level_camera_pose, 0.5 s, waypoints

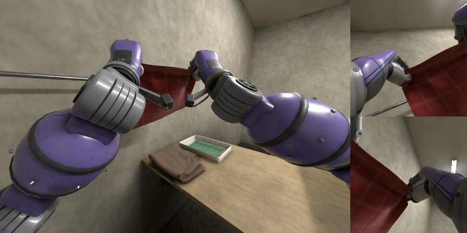R 62 -69 428, -19 10 98, -2 -99 10, 0, tips 13 47 121, 24 49 124, 4 55 126, -12 47 122. L -112 -68 366, -19 10 98, 2 99 -10, 0, tips 14 -49 120, 22 -55 125, 4 -54 126, -13 -49 122. Base. Head 0 12. Camera 466, 0 20 98, 100 0 0
R516483357481510598498401510000t500500500i500500500m500500500r500500500 L472483342481510598502599490000t500500500i500500500m500500500r500500500 B500500500 E500500

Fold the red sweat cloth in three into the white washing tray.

Rt505520489i495486492m501488494 L472483341481510598502599490000t504482491i498517492m501509495 B500500501
